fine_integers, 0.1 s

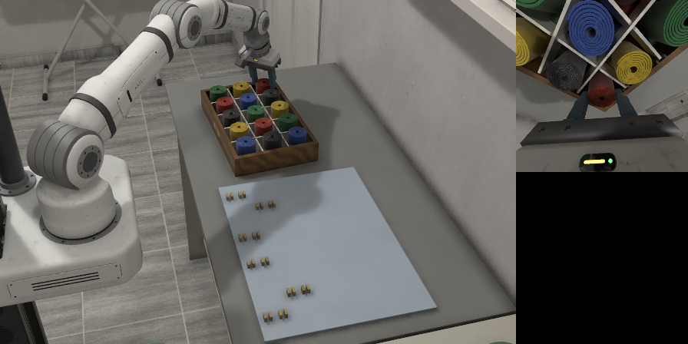R 598 578 855, 17 18 -97, -73 68 0, 49. Base. Camera 178 -1071 1804, 19 78 -60, 97 -24 -1
59753,57833,85493,-11587,26691,1454,4930,0,0,0

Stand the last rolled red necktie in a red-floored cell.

59758,57836,85463,-11591,26689,1428,6130,-3,0,0
